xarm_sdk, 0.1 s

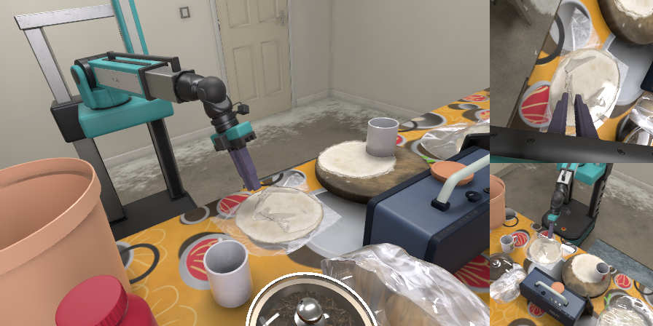R 749 253 807, 39 11 -91, 87 27 41, 14. Camera 1330 -21 1246, -79 35 -50, 47 87 -12
arm.set_servo_cartesian([749.0, 253.0, 807.2, 156.1, 0.3, 106.9])
arm.set_gripper_position(91)

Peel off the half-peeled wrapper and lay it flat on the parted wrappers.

arm.set_servo_cartesian([743.2, 267.0, 793.2, 157.9, 0.1, 107.9])
